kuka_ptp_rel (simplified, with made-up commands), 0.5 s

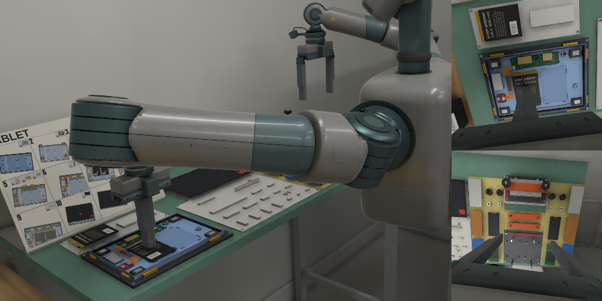R joints 120 72 -98 99 -77 108 44, 512 -510 201, 0 0 -100, -25 -97 0, 128. L joints 114 54 -121 115 -81 75 46, 540 316 25, 0 0 -100, -17 -99 0, 0. Torso joints 604. Base. Camera -238 1055 548, 57 -77 -29, -82 -57 -8

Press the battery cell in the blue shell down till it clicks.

L: PTP_REL {A1 -1.20, A2 -0.05, A3 -0.34, A4 0.31, A5 -1.44, A6 -1.08, A7 0.66}
